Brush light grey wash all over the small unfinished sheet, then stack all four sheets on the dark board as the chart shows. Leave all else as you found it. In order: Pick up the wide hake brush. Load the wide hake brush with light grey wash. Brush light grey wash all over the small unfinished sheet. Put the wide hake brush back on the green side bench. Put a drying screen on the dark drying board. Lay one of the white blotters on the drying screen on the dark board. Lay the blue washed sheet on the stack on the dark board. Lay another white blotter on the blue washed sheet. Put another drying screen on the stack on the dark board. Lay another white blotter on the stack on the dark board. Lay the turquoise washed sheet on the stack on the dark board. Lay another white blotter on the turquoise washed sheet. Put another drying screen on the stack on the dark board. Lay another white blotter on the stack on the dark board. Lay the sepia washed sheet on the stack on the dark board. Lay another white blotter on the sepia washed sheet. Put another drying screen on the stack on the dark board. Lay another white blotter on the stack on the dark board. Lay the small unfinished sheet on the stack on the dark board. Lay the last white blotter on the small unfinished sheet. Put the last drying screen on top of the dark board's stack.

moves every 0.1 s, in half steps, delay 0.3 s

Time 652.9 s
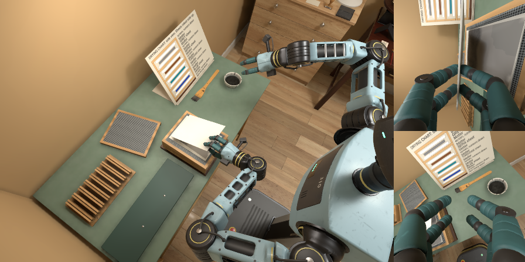C564 R559672405447574541581529552024t518480631i519520631m481519631r481480632e662646395 L523713340428534560528594480000t519507630i519494631m481493630r481505630e514684248

L501516496
L501534496501500498500
L504548495496500494500
L507554494491500490500
L509554493483500482500
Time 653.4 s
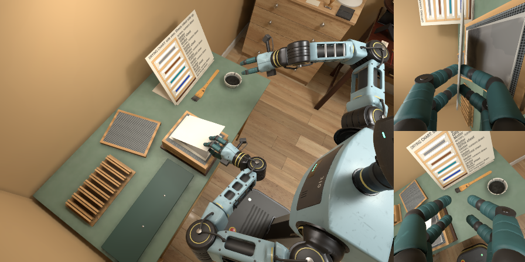C564 R559672405447574541581529552024t518480631i519520631m481519631r481480632e662646395 L523715339428534560528594480000t519507630i519494631m481493630r481505630e515684248

L510556491476502473500e503502499
L510554491470502466500
L507550492469502466500
L505536493474502472500
Lt500486493m500521488r500479488
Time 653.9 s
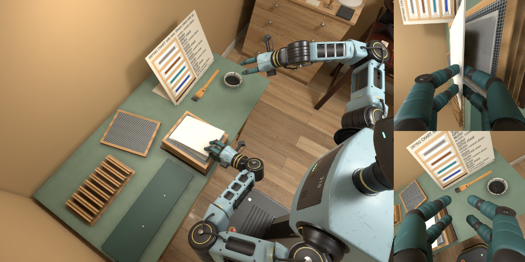C564 R559672405447574541581529552024t518480631i519520631m481519631r481480632e662646395 L524725339433548556538588471000t519508631i519494631m481494630r481507630e516687247

hold
Lm500519489
hold
hold
L497498501493500495500t500489495i500518490m500514492r500482491
